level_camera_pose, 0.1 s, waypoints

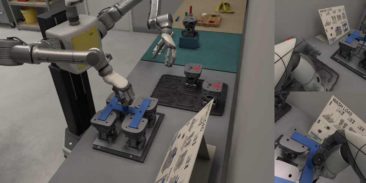R -106 692 875, -1 100 0, 87 1 -50, 33, tips 15 29 134, 25 78 135, 7 78 135, -11 70 131. L 83 681 1200, -46 82 -34, -59 1 81, 104, tips 9 10 133, 24 -110 136, 6 -112 136, -11 -112 132. Base. Camera 885, -4 59 80, 100 6 0
R473673469499600500587501450033t500500500i500500500m500500500r500500500 L521670550454582466441501581104t500500500i500500500m500500500r500500500 B500500500

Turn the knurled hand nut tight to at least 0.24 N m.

R474673469500600500586500449016t501513496i500492499m500496499r500503500 L521670550454582467442500581104t499501499i500498500m501499500 B500501500
